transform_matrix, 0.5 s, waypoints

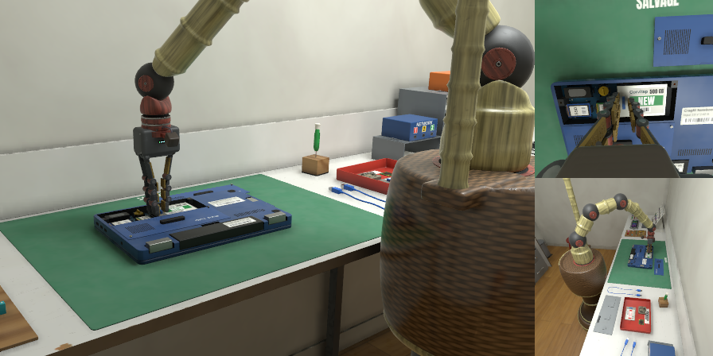R 590 388 42, 0 0 -100, -4 -100 0, 16. Base. Camera -498 965 448, 74 -61 -27, -63 -78 2
matrix: 0.999 -0.040 -0.002 0.590 -0.040 -0.999 -0.004 0.388 -0.002 0.004 -1.000 0.042; gripper: 0.016
base: 0.000 0.000 0.000

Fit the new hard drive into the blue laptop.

matrix: 0.999 -0.040 -0.003 0.589 -0.040 -0.999 -0.004 0.364 -0.003 0.004 -1.000 0.054
